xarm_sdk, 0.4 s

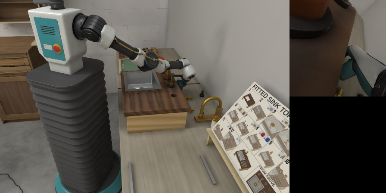R 469 -535 24, 0 0 -100, 87 50 0, 28, tips 15 25 124, 24 68 125, 6 68 125, -10 40 61, -21 40 55. Base. Camera -819 -781 786, 78 32 -54, 38 -93 1
arm.set_servo_cartesian([468.8, -535.3, 23.8, 179.9, 0.0, 120.1])
arm.set_gripper_position(245)
arm.move_thumb(15.3, 25.3, 124.0)
arm.move_index(24.2, 67.7, 124.9)
arm.move_middle(6.3, 68.3, 124.9)
arm.move_ring(-10.0, 40.4, 61.5)
arm.move_little(-21.0, 40.3, 55.3)
base.move(0.0, 0.0, 0.0)

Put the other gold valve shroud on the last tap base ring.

arm.set_servo_cartesian([469.2, -535.8, 30.4, 179.9, 0.0, 120.1])
arm.set_gripper_position(117)
arm.move_thumb(17.0, 44.4, 118.4)
arm.move_index(22.7, 57.0, 122.1)
arm.move_middle(6.1, 57.6, 121.1)
arm.move_ring(-9.9, 41.3, 57.4)
arm.move_little(-21.3, 41.0, 52.4)
base.move(-0.1, 0.0, 0.0)
